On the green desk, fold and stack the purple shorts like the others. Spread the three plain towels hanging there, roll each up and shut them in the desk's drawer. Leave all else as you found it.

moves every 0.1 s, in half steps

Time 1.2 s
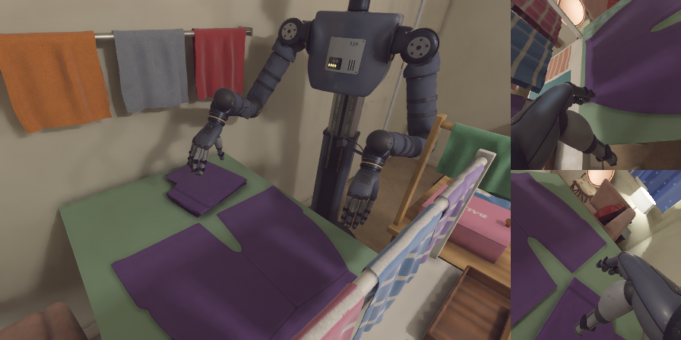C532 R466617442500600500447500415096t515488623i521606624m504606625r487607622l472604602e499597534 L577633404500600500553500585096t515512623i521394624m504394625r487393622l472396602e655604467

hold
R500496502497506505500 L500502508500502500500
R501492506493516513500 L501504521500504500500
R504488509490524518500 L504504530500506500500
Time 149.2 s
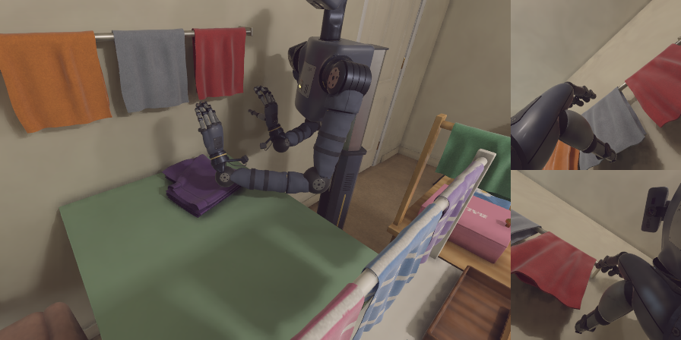C532 R501588530430465562523407473095t515492624i521602625m504603625r487603621l472602603e580627571 L458587473438468571476595521092t515505625i521399625m504396625r487398621l472398604e556627437

R489496502t500510502i500493501m500499500r500494500l500495502e476506515 L521498560503508505500t500495500i500506500m500505500r500505500e501500496
R487496503502500500500t500504500i500496500m500496500r500497500l500499501e476508517 L518498557503510505500t500500499i500503500m500505500e495502505
R487496505504500501500t500505500i500495500m500494500r500495500l500499501e475506519 L514496556503510505500t500496500i500504500m500505500r500505500l500503501e490500506
R486494507503498503500i500497500m499494500r500496500l500497502e475504521 L510496556503508505500t500497500i500503500m500505500r500504500l500504502e487498503
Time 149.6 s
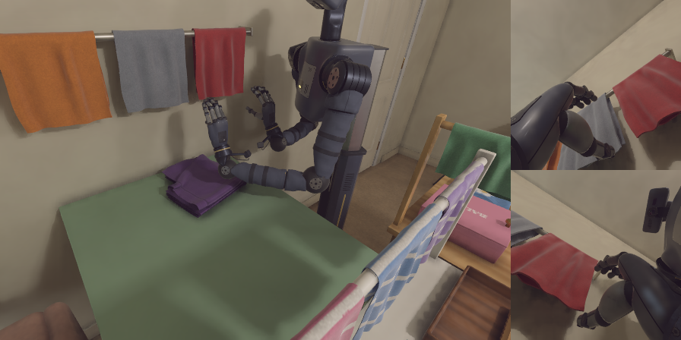C532 R498587530430463560524407471083t516499624i521595625m504599625r488597621l472600605e574629575 L461587486444464574474593526084t515502624i521404626m504402625r488403621l472401605e556628438

R488494509t499504500i500495500m499494500r500495500l500493503e475504521 L507498551502508502500t500495500i500505500m500505500r500506500l500506503e484496500
R485494511502498500500m500494500r500496500l500496502e475502521 L505496548502510502500t500496500i500504500m500505500e480496508
R485494511504498501500t500505500i500495500m500495500r500495500l500498501e476502523 L500496545503510505500t500496500i500505500m500505500r500506500l500507503
R485494513t500504500i500496500m500495500r500495500l500496501e481500520 L495496542503508505500t500496500i500504500m500505500l500504502
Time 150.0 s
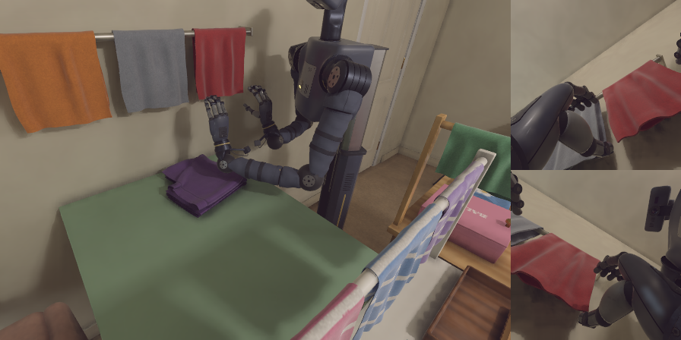C532 R495586533429461559525408469073t515503625i521590625m504592625r488591621l472594607e569629580 L462586497450461577473592529073t515497625i521410625m504408625r488410621l472408608e551627441

R484494515502500502500t500507500i500496500m500498500r500494500l500493502e486500515 L491496539502508502500t500496500i500502500m500501500r500505500l500505501
R484494517503500503500t501519499i500489500m500494500 L488496536502510502500t500483500i500508500m500504500r500504500l500504501
R484494517t500501500i500499500m500499500r500497500 L482494533501508504500t500498500i500501500m500501500l500502500
R481494522502498500500t501513499i500491500m500493500 L476494532502504502500t501486499i500508500m500506500
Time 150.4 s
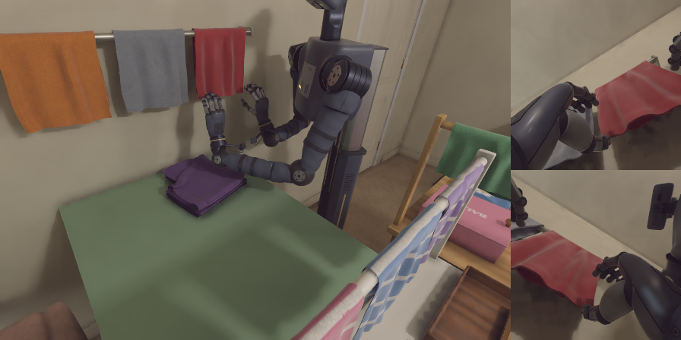C532 R491584537430459558527409468057t515513624i521583625m504587625r488586621l472588609e566629583 L459584505456458579473591532060t515488625i521415626m504412625r488414621l473416611e544626446

R477494528t499494500i500503500m500498500 L474494533t500505500i500499500m500503500
R474494533t500495500i500502500 L471492536m500503500l501501500
R472492535 L472492535l499496499
R475490529 L478492526i500499500
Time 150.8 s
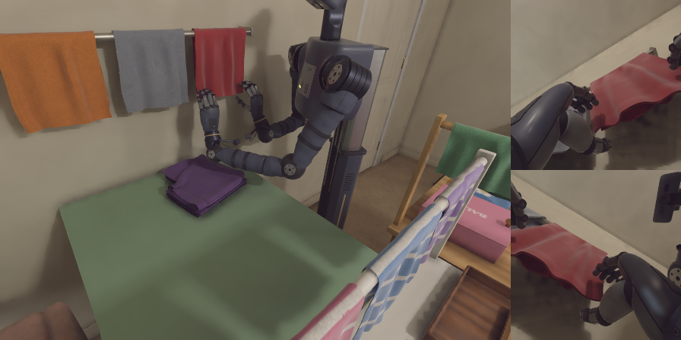C532 R485583544429458557527409467060t515509624i521585625m504585625r488585621l472587609e564628588 L453583513456458579473591533061t515491625i521415626m504415625r488415621l473417611e537623452

R483490521t500499500 L484490517
R494490509 L492488508l500500499
R500486502 L500486502
R500484500 L502484498
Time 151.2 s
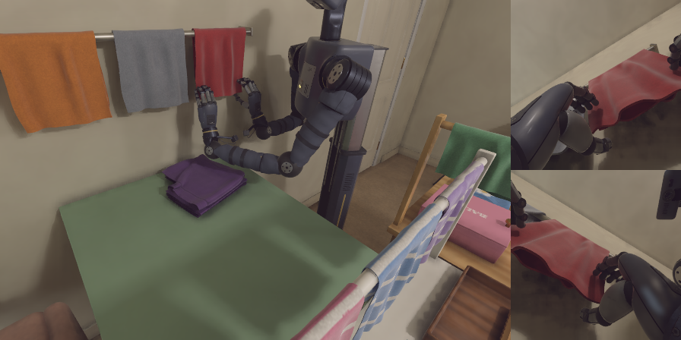C532 R484580546429458557527409467061t515509624i521585625m504585625r488585621l472587609e563628590 L452580514456458580473591532061t515491625i521415626m504415625r488415621l474418611e535622454

R500482498 L500482498l499495498
R500480500 L500480500
R500480500e493500503 L500480500
L500488500
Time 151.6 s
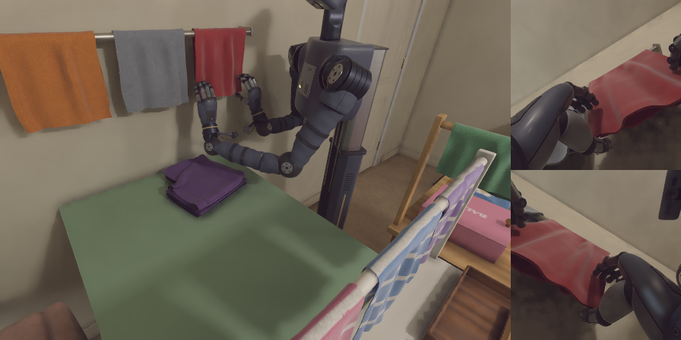C532 R484576546429459557527409467061t515509624i521585625m504585625r488585621l472587609e562628589 L451576514456459580473591532061t515491625i521415626m504415625r488415621l473416611e535622453

R500496500
hold
hold
hold
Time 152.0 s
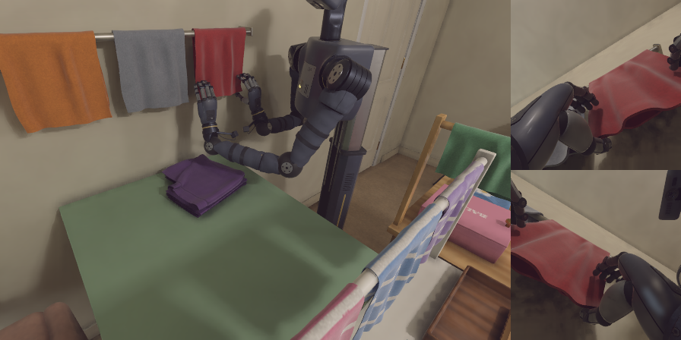C532 R484576546429459557527409467061t515509624i521585625m504585625r488585621l472587609e562628590 L451576514456459579473591532061t515491625i521415626m504415625r488415621l473416611e535622453

hold
hold
hold
Rt500503500i500498500m500499500r500495500l500495500 Lt500501500r500503500l499499499
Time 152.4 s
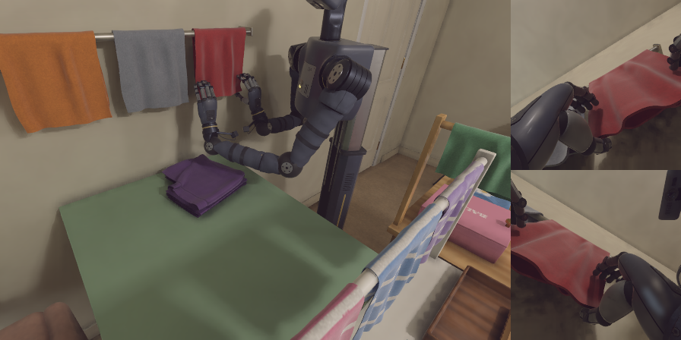C532 R484576546429458557527409467061t515509624i521585625m504585625r488585621l472587609e562628590 L451576514456458579473591532061t515491625i521415626m504415625r488415621l473416611e535622453

Rt501518498i500491499m500495499r500494500l500494500 Lt500493500i500504500m500502500l499499499
R502500500t502532494i499483498m500491499 Lt500500499i500501500r500502500l499496499
Rt500498500i500501500m500499500r500501500l500502500 Lt500494500i500503500m500502500r500504500l499500498
Ri500507501m500502501 Lt501481497i500511499m500507499r500506500l499503498
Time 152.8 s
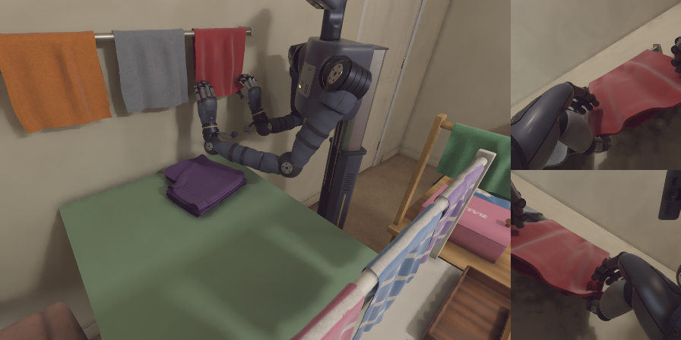C532 R484576546429458557527409467039t516524623i521577625m504580625r488581621l472584609e562628590 L451576514456458579473591532054t515487624i521418626m504417625r488419621l473418611e535622453

Lt500499500i500501500m500501500r500499500l500498499
Lt500505500r500497500l500496499
hold
Rt500499500 Lt500505500
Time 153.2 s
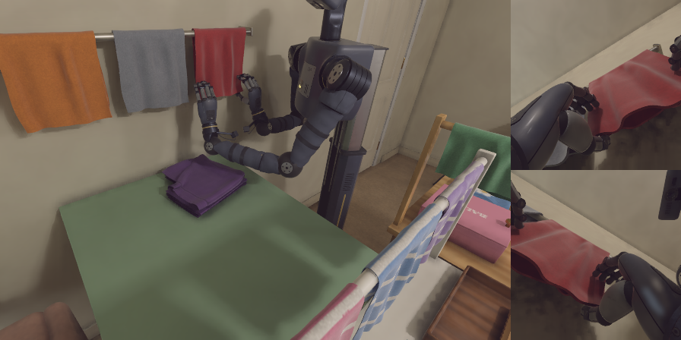C532 R484576546429458557527409467055t515512624i521582626m504582625r488582621l472585609e562628590 L451576514456458579473591532054t515487624i521418626m504418625r488418621l473416609e535622453

hold
hold
hold
hold
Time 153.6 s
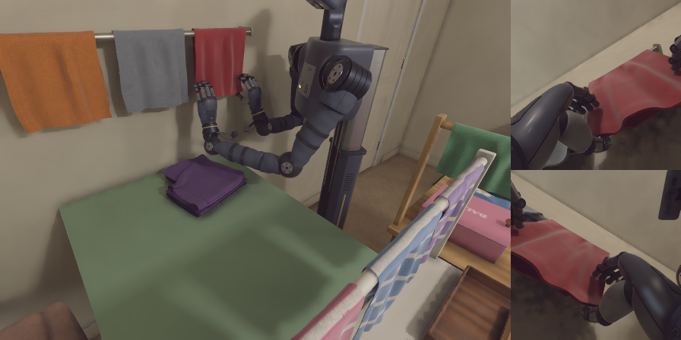C532 R484576546429458557527409467055t515512624i521582626m504582625r488582621l472585609e562628590 L451576514456458579473591532055t515488624i521418626m504418625r488418621l473416609e535622453

hold
hold
hold
hold
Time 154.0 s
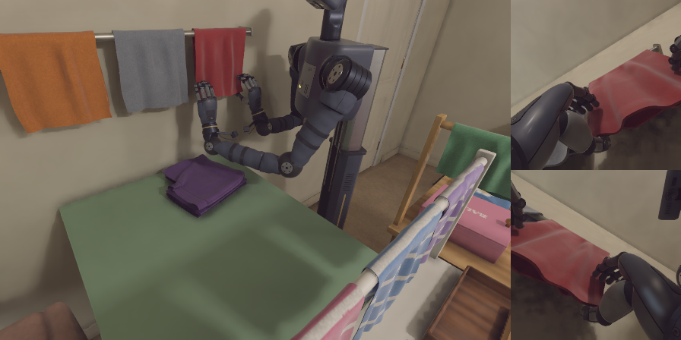C532 R484576546429458557527409467055t515512624i521582626m504582625r488582621l472585609e562628590 L451576514456458579473591532055t515488624i521418626m504418625r488418621l473416609e535622453

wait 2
Rt500501500i500499500m500499500r500499500 Lt500498500i500501500m500501500r500501500l500502500
Rt500502500r500494500l501494500 Lt500494500i500505500m500505500r500505500l500506500
Rt501517498i500492499m500495499
Rt502531493i500484497m500492498 Lt500495500i500505500m500505500r500505500l500504500
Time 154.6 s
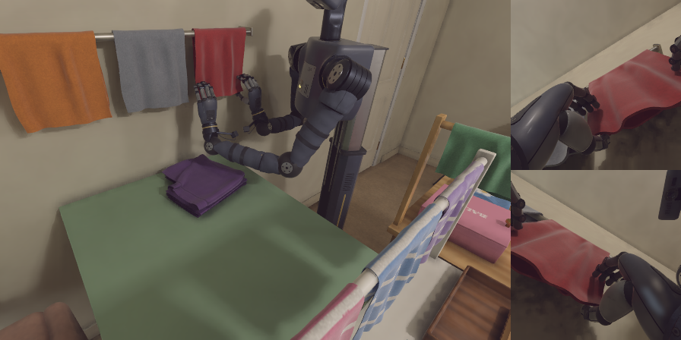C532 R484576546429458557527409467048t515517624i521580625m504580625r488578621l473580609e562628590 L451576514456458579473591532047t515484624i521422626m504422625r488421621l473421609e535622453

Rt503538488i499479496m500488498r500497500l500496500 Lt500495500m500501500r500506500l500505500
Rt502522493i500486498m500490499r500494500l500493500 Lt501482497i500510498m500505499r500506500l500505500
Rt498475506i500511503m500504502r500502500l500502500 Lt502471492i500516497m500508498r500505500l500505500
Rt497465509i501516503 Lt501482496i500511498m500507499r500505500l500504500
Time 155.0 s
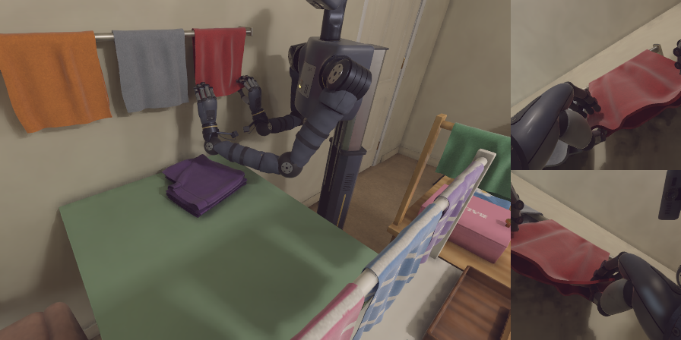C532 R484576546429458557527409467010t517542619i521565624m504570624r488573621l473575610e562628590 L451576514456458579473591532021t516466622i521433624m504428624r488428621l472426609e535622453

Rt498469506i500514502 Lt499515503i500492501m500497501r500496500l500496500
Rt499490501i500504500
Rt500500499
Rt500502500
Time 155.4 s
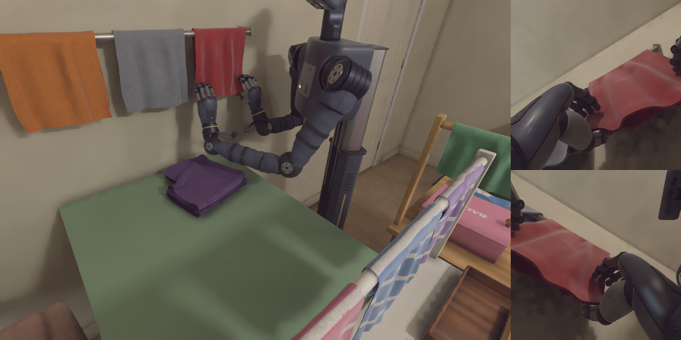C532 R484576546429458557527409467048t515515624i521578626m504577625r488578621l473580609e562628590 L451576514456458579473591532039t515479624i521426625m504425625r488425621l472423609e535622453

Rt500502500
Lt500501500
hold
hold
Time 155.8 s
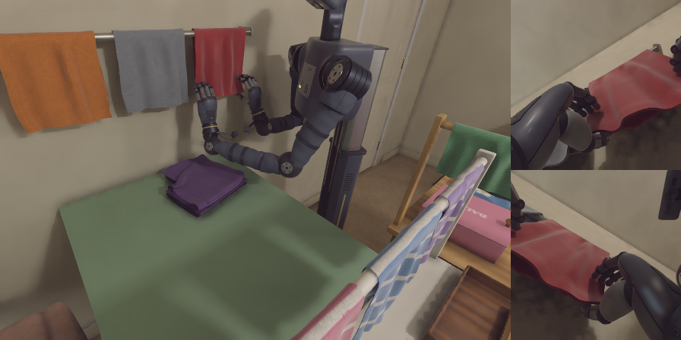C532 R484576546429458557527409467046t515516624i521578626m504577625r488578621l473580609e562628590 L451576514456458579473591532041t515481624i521425625m504425625r488424621l472423609e535622453

hold
hold
hold
hold
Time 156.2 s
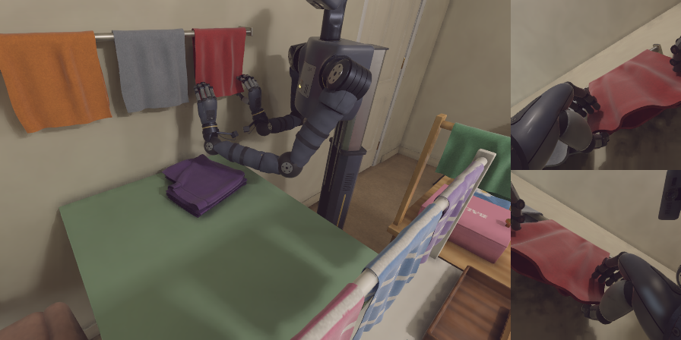C532 R484576546429458557527409467046t515516624i521578626m504577625r488578621l473580609e562628590 L451576514456458579473591532041t515481624i521425625m504425625r488424621l472423609e535622453

hold
hold
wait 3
Rt500505500i500495500m500495500r500495500l500496500 Lt500495500i500504500m500505500r500505500l500506500
hold
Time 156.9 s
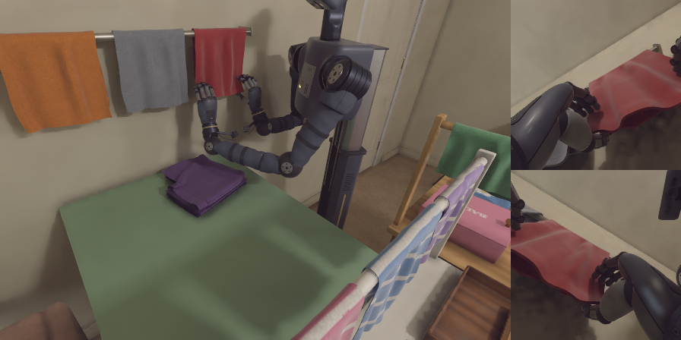C532 R484576546429458557527409467044t515517625i521577626m504576626r488577621l473579609e562628590 L451576514456458579473591532040t515481624i521426625m504426625r488425621l472424609e535622453

Rt500505500i500494500m500495500r500495500 Lt500495500m500505500r500505500l500505500
Rt500504500i500494500m500495500r500495500l500496500 Lt500495500i500504500m500505500r500505500l500505500
Rt500504500i500494500m500495500r500495500 Lt500496500m500505500r500505500l500505500
Rt500504500i500494500m500495500r500495500l500496500 Lt500496500i500503500m500505500r500505500l500505500
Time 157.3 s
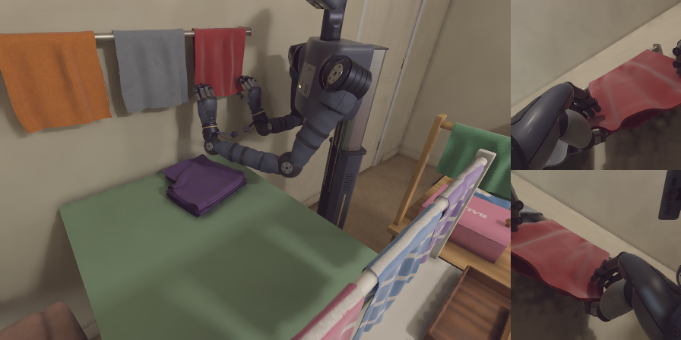C532 R484576546429458557527409467030t515523625i521569626m504569626r488570621l473574609e562628590 L451576514456458579473591532027t515474625i521431625m504433625r488432621l472431609e535622453

Rt500505500i500494500m500494500r500495500l500496500 Lt500495500i500504500m500505500r500505500l500505500
Rt500505500i500494500m500494500r500495500l500496500 Lt500495500m500505500r500505500l500505500
Rt500505500i500494500m500494500r500495500l500495500 Lt500495500i500504500m500505500r500505500l500505500
Rt500505500i500494500m500494500r500495500l500495500 Lt500495500i500504500m500505500r500505500l501505500
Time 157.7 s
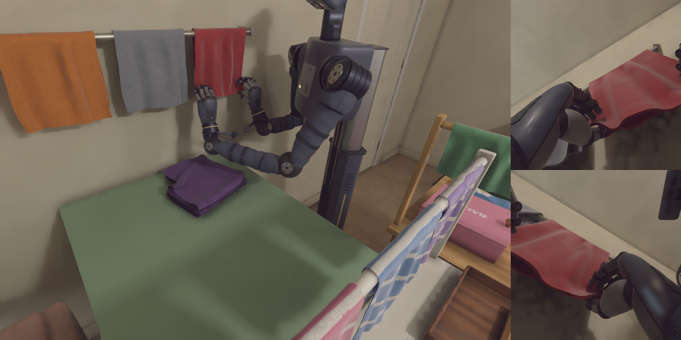C532 R484576546429458557527409467018t515529625i521561626m504562626r488564621l472569609e562628590 L451576514456458579473591532016t515468625i521435625m504439625r488439622l472438609e535622453

Rt500505500i500494500m500494500r500495500l500495500 Lt500495500m500505500r500505500l501505500
Rt500505500i500494500m500494500r500495500l500494500 Lt500495500i500504500m500505500r500505500l500505500
Rt500505500i500493500m500494500r500495500l500494500 Lt500495500i500504501m500505500r500505500l500505500
Rt500505500i500493500m500494500r500495500l500494500 Lt500495500m500505500r500505500l500505500
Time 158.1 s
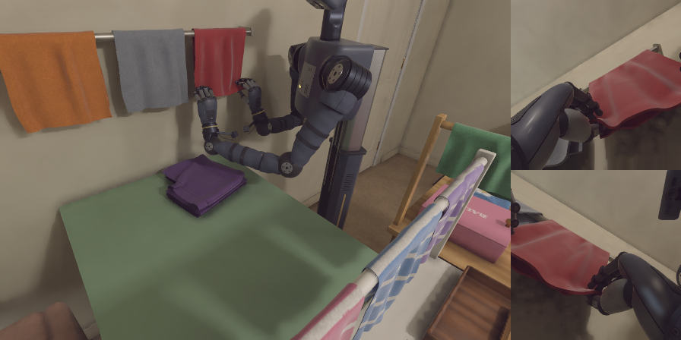C532 R484576546429458557527409467004t515535625i521554626m504554626r488557622l472561610e562628590 L451576514456458579473591532005t515463625i521440625m504445626r488445622l472444609e535622453

Rt500505499i500493498m500494499r500495500l500494500 Lt500495500i500505500m500505500r500505500l500505500
Rt500507499i500494498m500493499r500495500l500494500 Lt500494500i500507500m500506500r500505500l500505500
Rt500505499i500497499m500497499r500493500l500492500 Lt500492499i500508499m500507499r500505500l500504500
Rt501520493i499489496m501494497r500494500l500493500 Lt500495499i500509499
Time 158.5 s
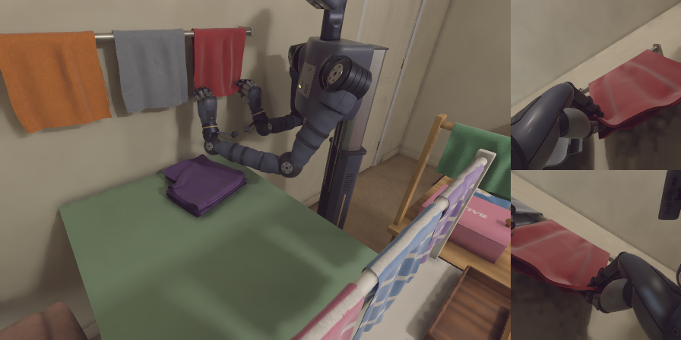C532 R484576546429458557527409467001t516535625i522552626m503551627r488551622l472554610e562628590 L451576514456458579473591532001t515462626i521444627m504448627r488451622l472450609e535622453

Rt503534485i497481492m501490494 Lt500493498i500508498m500505498
Rt505540479i497477489m501487493 Lt502477491i499513495m501508495
Lt504463483i498519491m501512493
Rt504541479i496478489m502486493 Lt506455477i497523489m502514492
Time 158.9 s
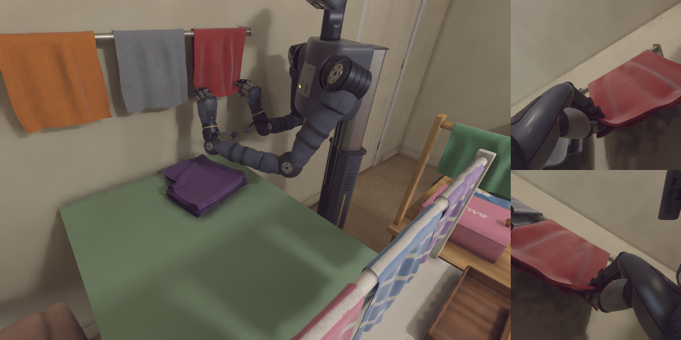C532 R484576546429458557527409467000t516537625i521551626m504551627r488547622l472549610e562628590 L451576514456458579473591532000t514461626i521446626m502450627r488453622l472451609e535622453

hold
Lm504513493
Ri497476488m501485492
hold
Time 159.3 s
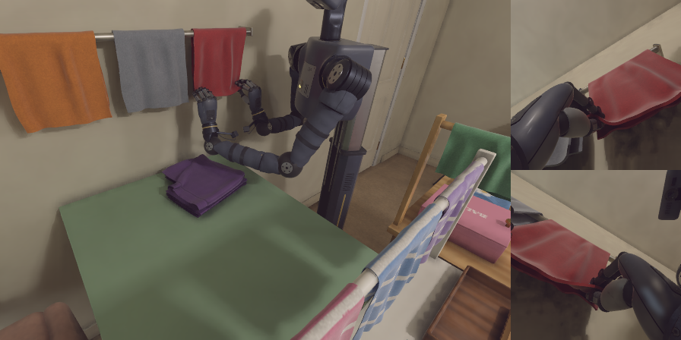C532 R484576546429458557527409467000t516537625i521551626m504551627r488547622l472549610e562628590 L451576514456458579473591532000t513459625i522447626m502450627r488453622l472451609e535622453

Rt505540478
Rt505541478 Lt507459478
hold
hold
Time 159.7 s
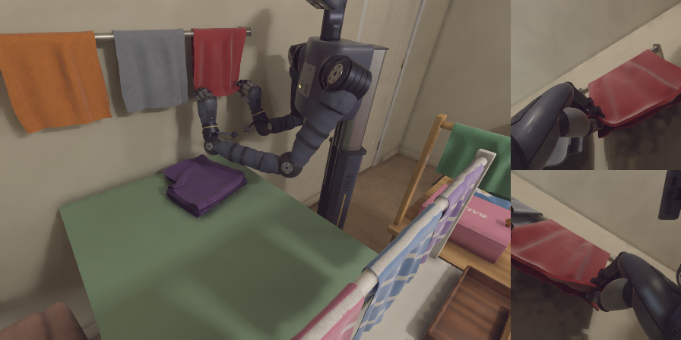C532 R484576546429458557527409467000t516538625i522551626m502548626r488547622l472549610e562628590 L451576514456458579473591532000t513459625i522447626m501450627r488453622l472451609e535622453

hold
hold
hold
hold
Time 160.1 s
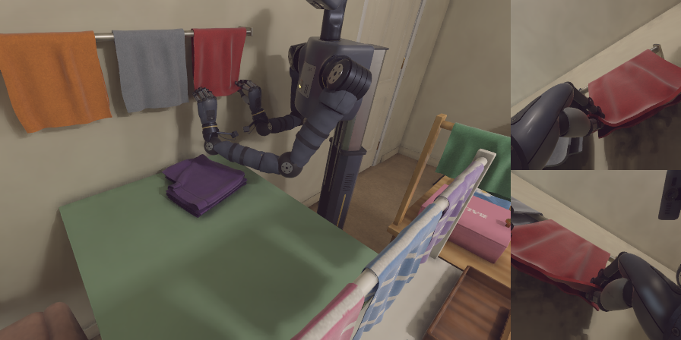C532 R484576546429458557527409467000t516538625i522551626m502548626r488547622l472549610e562628590 L451576514456458579473591532000t513459625i522447626m501450627r488453622l472451609e535622453

hold
hold
Re493500505
Re468496523
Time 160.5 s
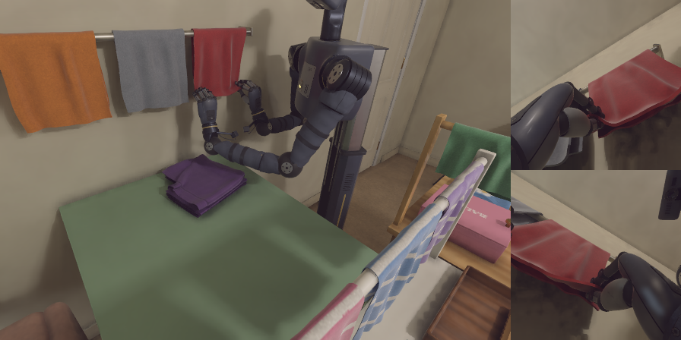C532 R484576546429459557527409467000t516538625i522551626m502548626r488547622l472549610e561628590 L452576514456458579473591532000t513459625i522447626m501450627r488453622l472451609e535622453

Re444490540
Re432484544
Re429482539
Re428480535
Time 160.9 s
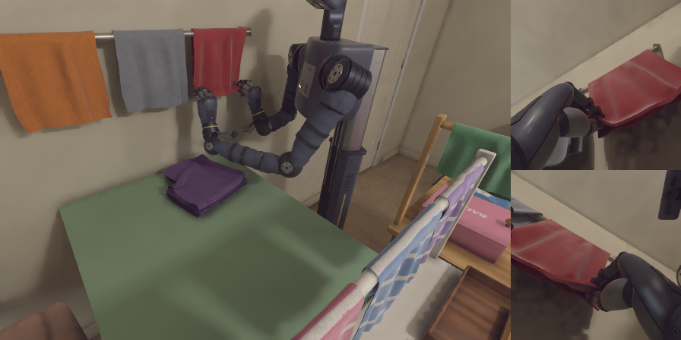C532 R484576546429458557527409467000t516538625i522551626m502548626r488547622l472549610e548625599 L451576514456459579473591532000t513459625i522447626m501450627r488453622l472451609e535622453

Re430476529
Re431474523
R495504503498500498500
hold
